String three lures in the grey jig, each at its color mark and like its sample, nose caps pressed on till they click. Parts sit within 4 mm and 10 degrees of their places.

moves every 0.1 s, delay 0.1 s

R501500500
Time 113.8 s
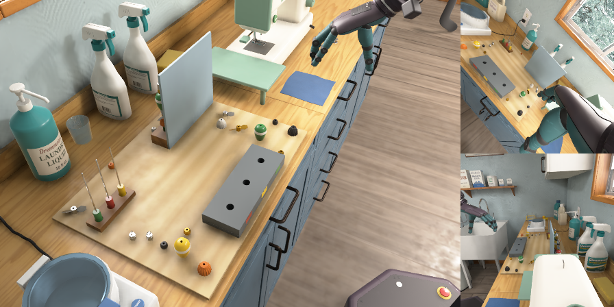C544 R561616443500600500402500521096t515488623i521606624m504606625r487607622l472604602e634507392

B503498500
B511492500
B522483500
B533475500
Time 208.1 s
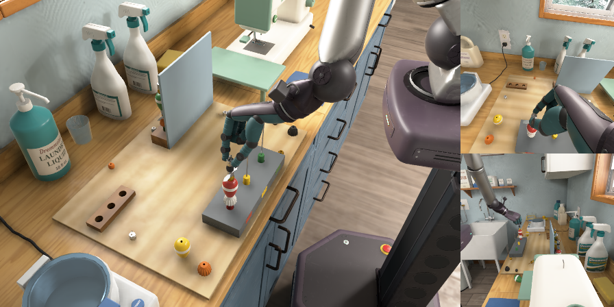C544 R500634388466587463426500567001t515535625i516558626m507544566r490541559l479541553e560521440

Rt500504499i501495499
Rt499500500i500499500
Rt500498500i500502500
Rt500496500i499504500
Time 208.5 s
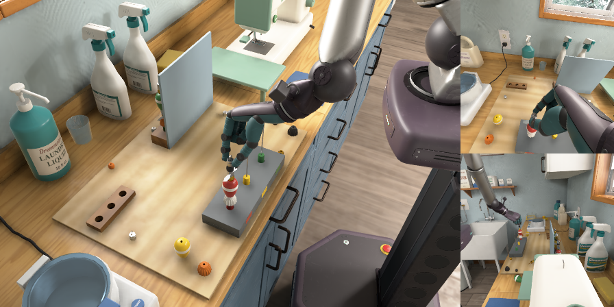C544 R500634388466587463426500567004t515533626i516559627m507544566r490541559l479541553e560521440

Rt500491499i499510499m500500502r500500502l500499501
Rt500493499i499508499r500499504l500499502
Rt500497499i500504499m500500502r500499505
Rm500500502l500500502
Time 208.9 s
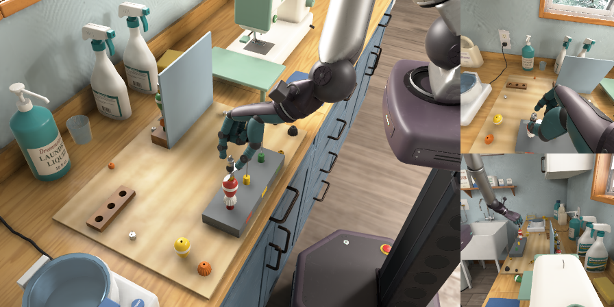C544 R500634388466587463426500567015t515526624i515568626m507544568r490540563l479540555e560521440

R500498501501500496500t500501500i500499500m500500502e503499503
R499495501501500488500t500501500m500500502r500500502l500500502e509495505
R497491501502499481500m500500502e513493508
R496489501501499476500m500500502l500500502e510495512
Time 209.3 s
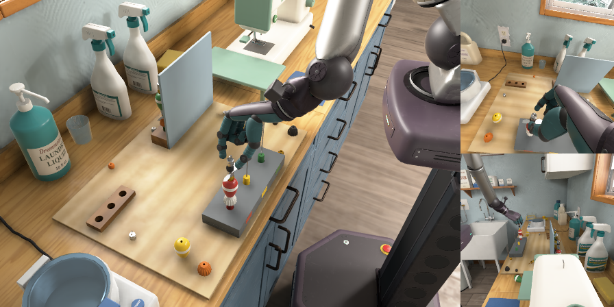C544 R500633388474590465427505568013t515527624i515567626m507544571r490540566l478540557e562520441

R494489502501497474500m499500502e501503518
R491493504501496473500m499500502
R488496506501494473500m500500502l501499501
R487500507500494473500m500500502
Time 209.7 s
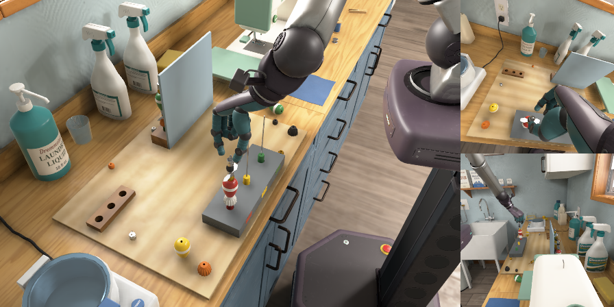C544 R498631389500594466429524566013t515527624i515567626m506544573r490540566l479540559e561522447

R488503506500493473500
R491505505500492473500
R495506503500492478500
R498507502500495485500
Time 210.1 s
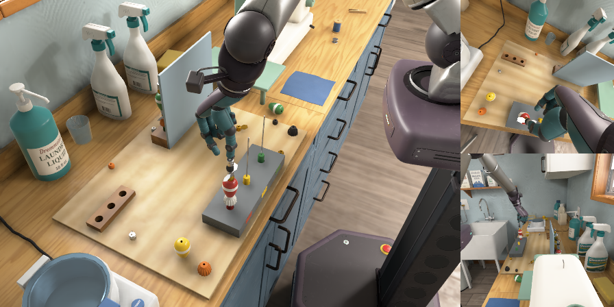C544 R495632390528590467433543561013t515527624i515567626m506543574r490540566l479539559e551532453

R500507501
R501507500
R501506501
R501504501
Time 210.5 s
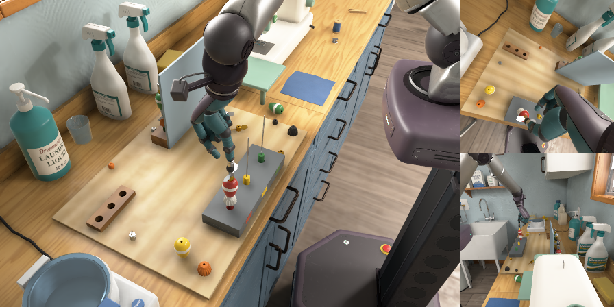C544 R496634390535588468435547560015t515525625i515567626m506543574r490540566l479539559e548536453

hold
Rt501504500
hold
Rt501506499
Rt501507499
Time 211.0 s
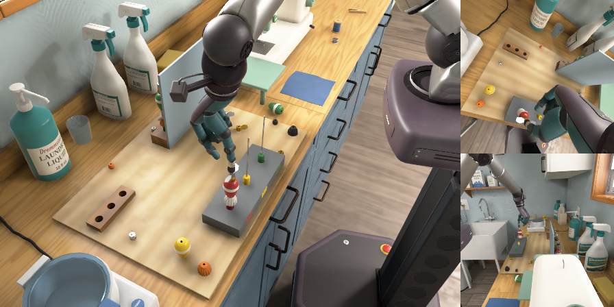C544 R495635390535588468435548559017t515523625i515567626m506543574r490540566l479539559e548536454

Rt501508499
hold
Rt501507499
Rt501507499
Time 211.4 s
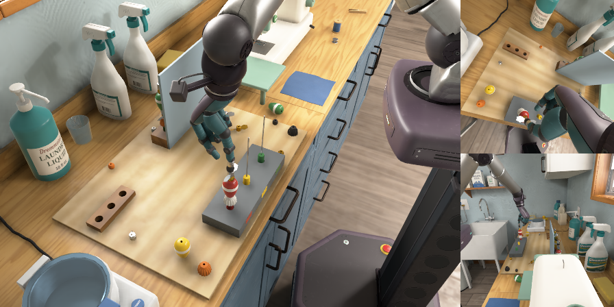C544 R495634390535588468435548559014t515526625i515567626m506543574r490540566l479539559e548536454

hold
Rt501507499
R502503501
hold
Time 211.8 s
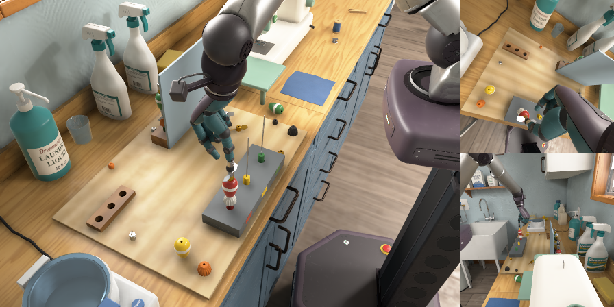C544 R495634391535588468435548559014t515526625i515567626m506543574r490540566l479539559e548536454

Rt501507498
hold
hold
Rt501507499
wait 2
R502498501t501508499
R502492501501500501500
R502489505501501502500
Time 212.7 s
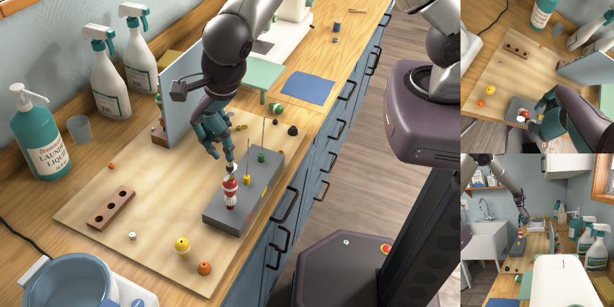C544 R495634391535588468435548559012t515528624i515567626m506543574r490540566l479539559e548536454

R503489510501503503500
R505493525501509505500t500498500
R507500539502514507500t499494501
R509508553503519509500t499494501
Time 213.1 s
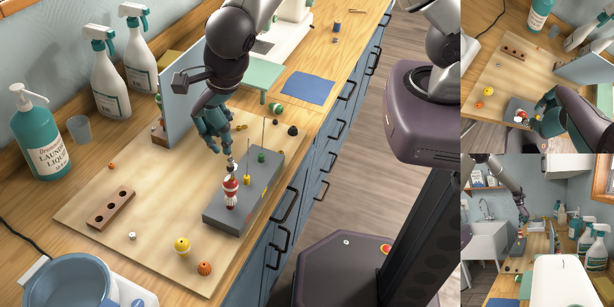C544 R496632394531589467437545563007t516533624i515567626m506543574r490540566l479539559e553532456

R511514560503521510500
R516518562504523510500t500498500
R521520561505524511500
R527522559505524511500
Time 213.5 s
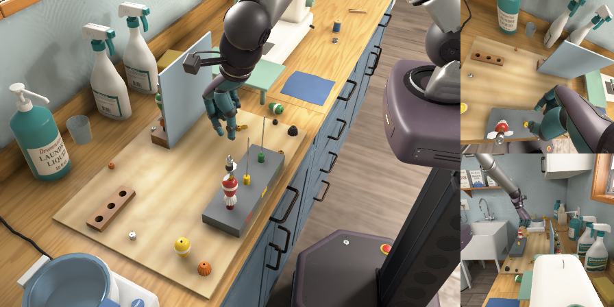C544 R499637414512593465450536579012t515528624i515567626m506543574r490540566l479539559e562526458

R532523556506524511500
R538524553506524510500
R543525550507524510500
R547525548508524510500
